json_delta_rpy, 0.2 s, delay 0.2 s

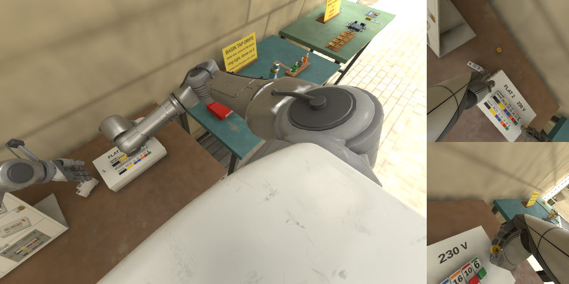R 637 -127 94, 0 0 -100, 47 -88 0, 17, tips 16 33 134, 26 66 135, 6 68 136, -11 47 61. L 618 84 194, 15 -88 -45, -27 -48 84, 40, tips 30 -104 101, 29 -155 104, 5 -166 111, -19 -156 105. Base. Head -43 58. Camera 104 -47 758, 38 -36 -85, -69 -73 0

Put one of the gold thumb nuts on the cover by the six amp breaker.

{"right": {"position": {"x": 0.5, "y": -0.6, "z": -3.0}, "grip": 0.02}}
